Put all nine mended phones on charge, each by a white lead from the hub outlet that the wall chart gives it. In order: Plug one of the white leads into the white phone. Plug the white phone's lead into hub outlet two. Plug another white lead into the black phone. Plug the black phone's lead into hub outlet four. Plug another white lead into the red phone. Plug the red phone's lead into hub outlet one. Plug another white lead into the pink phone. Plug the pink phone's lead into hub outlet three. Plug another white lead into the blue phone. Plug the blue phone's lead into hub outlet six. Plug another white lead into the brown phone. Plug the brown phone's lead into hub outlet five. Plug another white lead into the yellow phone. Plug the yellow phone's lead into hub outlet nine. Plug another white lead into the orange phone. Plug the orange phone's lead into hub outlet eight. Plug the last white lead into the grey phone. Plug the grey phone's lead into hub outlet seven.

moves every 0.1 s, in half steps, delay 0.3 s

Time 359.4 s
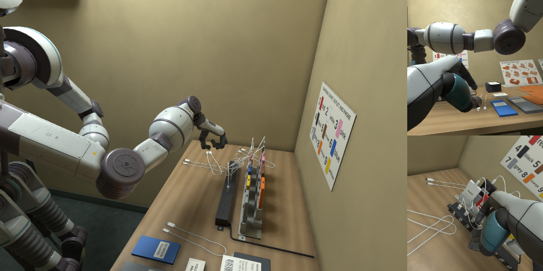C526 R514636498500600500600500506009t524537634i526579635m509554593e444597390 L430646434554556437428570500010t521463653i523420655m509446592e338620573

hold
B501503504
B504510511
B508519518
B510526525
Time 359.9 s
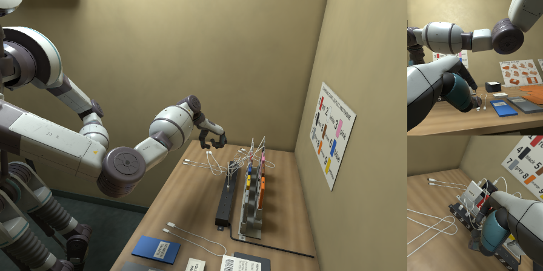C526 R515636498500600500600499506009t524537634i526579635m509554593e444597390 L430646434554556437428570500010t521463653i523420655m509446592e338620573

B511529529
R499502506 L501500504500500500500 B512530530
B511527527
B508522522
L499500496 B506515516
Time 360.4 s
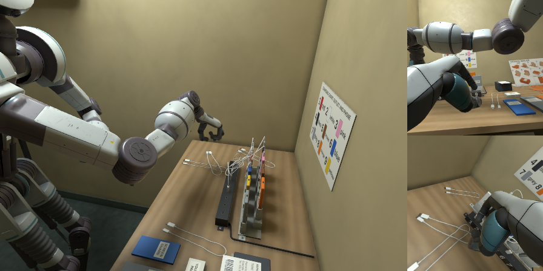C526 R512636527500600500599500515009t524537634i526579635m509554593e451598416 L433646455559556442428570494010t521463653i523420655m509446592e328620587

B503507508
hold
hold
L499500496
hold
